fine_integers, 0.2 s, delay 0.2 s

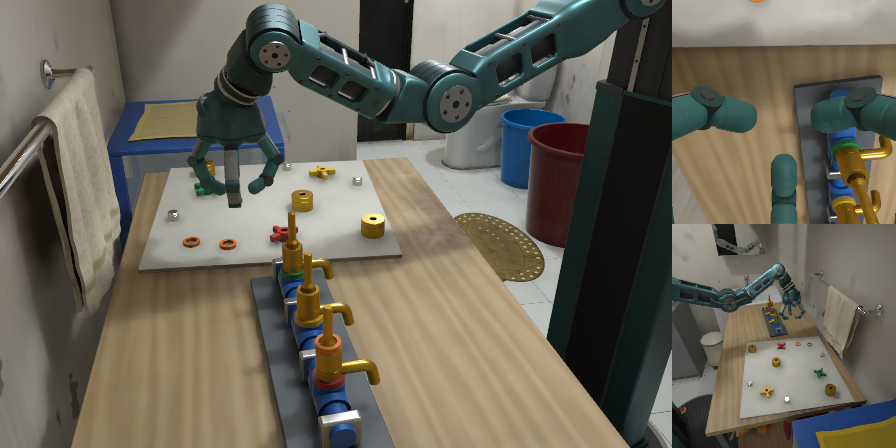R 668 -152 132, 0 0 -100, -56 83 0, 39, tips 0 -28 137, 24 14 137, -24 14 136. Base. Camera 968 602 504, -47 -75 -46, -85 53 0
66814,-15198,13193,-9188,30016,-35,3867,0,-2785,13657,2382,1375,13672,-2386,1377,13648,0,0,0

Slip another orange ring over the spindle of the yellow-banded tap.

65873,-22975,6906,-5673,30842,-79,3890,0,-2788,13685,2401,1398,13686,-2405,1400,13662,-19,0,-1
